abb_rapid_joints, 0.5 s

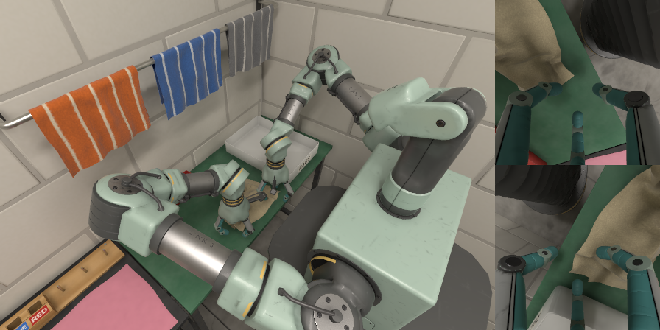R joints 108 31 -130 129 -112 67 -105, 360 -153 860, -5 0 -100, 100 0 -5, 64, tips 0 -40 146, 34 20 147, -35 20 146. L joints 106 17 -119 123 -110 72 -97, 370 51 885, 0 0 -100, -100 0 0, 52, tips 0 34 147, 29 -17 147, -29 -16 147. Torso joints 348. Base. Camera 49 362 1625, 45 -53 -72, -78 -62 -3
T_ROB_R: MoveAbsJ [107.7,31.0,-129.8,129.0,-112.4,66.9,-105.3], vmax, fine, tool0;
T_ROB_R: g_MoveTo 64.1;
T_ROB_R: Set_thumb [0.0,-40.4,146.3];
T_ROB_R: Set_index [34.3,19.8,146.6];
T_ROB_R: Set_middle [-34.8,20.3,146.3];
T_ROB_L: MoveAbsJ [106.1,16.5,-119.4,122.9,-109.9,71.9,-97.3], vmax, fine, tool0;
T_ROB_L: g_MoveTo 51.5;
T_ROB_L: Set_thumb [0.0,33.6,146.8];
T_ROB_L: Set_index [29.5,-16.8,146.6];
T_ROB_L: Set_middle [-29.4,-16.5,146.9];
Set_torso [347.6];
Set_base [0.0,0.0,0.0];

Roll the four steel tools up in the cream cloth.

T_ROB_R: MoveAbsJ [106.0,29.8,-129.8,128.6,-114.1,66.4,-103.3], vmax, fine, tool0;
T_ROB_R: g_MoveTo 63.8;
T_ROB_R: Set_thumb [0.0,-39.9,146.5];
T_ROB_R: Set_index [34.3,20.4,146.7];
T_ROB_R: Set_middle [-34.2,20.2,147.0];
T_ROB_L: g_MoveTo 51.8;
T_ROB_L: Set_thumb [0.0,34.4,147.1];
T_ROB_L: Set_index [29.5,-16.8,147.0];
T_ROB_L: Set_middle [-29.8,-16.6,147.0];
